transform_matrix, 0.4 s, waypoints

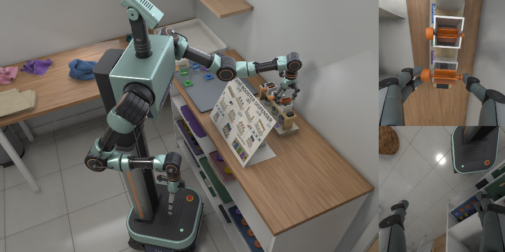R 206 -280 40, 0 -11 -99, 9 99 -11, 126, tips 0 -75 146, 12 74 147, -12 74 147. L 658 315 194, -1 0 -100, 85 53 -1, 74, tips 0 47 146, 12 -44 147, -12 -44 147. Base. Camera 510 -1037 1315, -19 68 -71, 97 22 -6
right matrix: -0.996 0.087 0.004 0.206 0.086 0.990 -0.112 -0.280 -0.014 -0.111 -0.994 0.040; gripper: 0.126; thumb: 0.000 -0.075 0.146; index: 0.012 0.074 0.147; middle: -0.012 0.074 0.147
left matrix: -0.529 0.849 -0.008 0.658 0.849 0.529 -0.003 0.315 0.002 -0.008 -1.000 0.194; gripper: 0.074; thumb: 0.000 0.047 0.146; index: 0.012 -0.044 0.147; middle: -0.012 -0.044 0.147
base: 0.000 0.000 0.000

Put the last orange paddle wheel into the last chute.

right matrix: -0.996 0.087 0.005 0.206 0.086 0.990 -0.113 -0.280 -0.015 -0.112 -0.994 0.040
left matrix: -0.529 0.849 -0.007 0.658 0.849 0.529 -0.003 0.315 0.002 -0.008 -1.000 0.183; gripper: 0.059; thumb: 0.000 0.038 0.145; index: 0.012 -0.037 0.147; middle: -0.012 -0.037 0.147
